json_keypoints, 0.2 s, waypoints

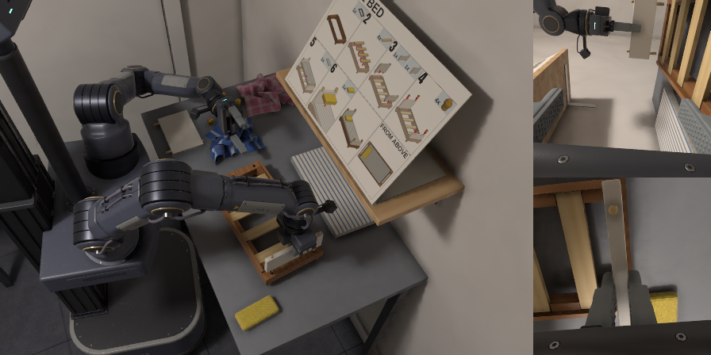R 518 -287 887, 0 0 -100, 31 -95 0, 11. L 448 81 921, 31 -95 0, 0 0 -100, 110. Base. Camera 320 -866 2019, 12 58 -81, 98 -20 1
{"right": {"points": [518.5, -286.9, 1007.0, 513.6, -272.1, 887.0, 523.3, -301.7, 887.0]}, "left": {"points": [410.8, 195.6, 920.4, 448.1, 81.3, 855.8, 447.9, 81.7, 985.8]}, "base": [0.0, 0.0, 0.000]}

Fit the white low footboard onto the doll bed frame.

{"right": {"points": [518.8, -286.8, 1001.6, 515.8, -277.5, 881.6, 522.0, -296.5, 881.6]}, "left": {"points": [410.7, 195.6, 920.3, 448.0, 81.2, 855.8, 447.8, 81.7, 985.8]}, "base": [-0.1, 0.1, 0.000]}
